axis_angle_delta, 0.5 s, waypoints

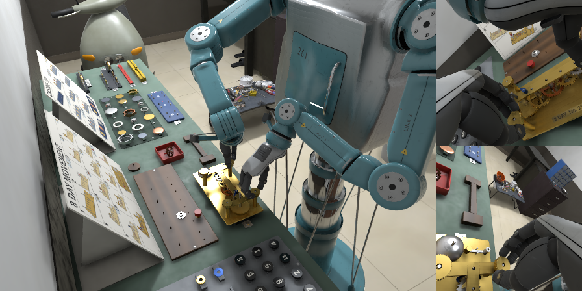R 330 -69 83, 0 0 -100, -60 -80 0, 19, tips 15 28 125, 24 63 125, 7 62 126. L 330 73 83, 0 0 -100, -97 -22 0, 20, tips 15 -29 124, 23 -63 125, 6 -64 125. Base. Camera 692 640 717, -34 -73 -59, -89 45 -4

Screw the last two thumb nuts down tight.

right position: 0.0 0.1 0.0; rotation: 0.00 0.00 -1.00 55.2; gripper: 0.3; thumb: 0.1 1.3 -0.3; index: 0.0 -0.3 -0.1; middle: -0.1 -0.4 -0.2
left position: 0.0 0.0 -0.1; rotation: 0.01 0.00 -1.00 55.5; gripper: 0.2; thumb: 0.0 -1.0 -0.3; index: 0.0 0.4 -0.1; middle: 0.0 0.3 -0.2
